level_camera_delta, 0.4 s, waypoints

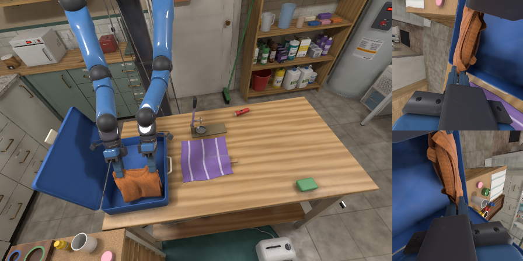R -379 672 361, 7 81 -58, 11 -58 -81, 8. L -244 671 378, 0 81 -58, -14 58 80, 7. Base. Camera 837, -6 75 65, 100 8 0

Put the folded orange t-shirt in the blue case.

R482595624536500504496 L484596625536501504499 B500500500
